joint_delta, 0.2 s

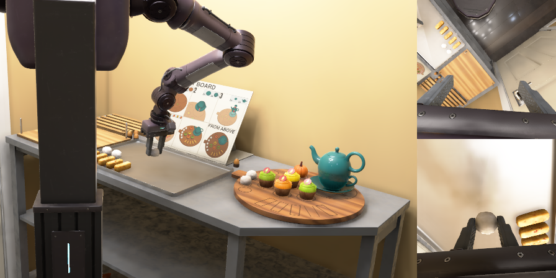R joints 33 60 -72 100 -43 -29 82, 409 -249 71, 21 11 -97, -46 89 0, 35. L joints 150 19 -137 83 -81 56 134, 512 189 592, 0 0 -100, 0 100 0, 110. Torso joints 909. Base. Camera -1384 -116 665, 94 -17 -29, -16 -99 5

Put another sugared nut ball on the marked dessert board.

R458585494545558531469495 B500500500
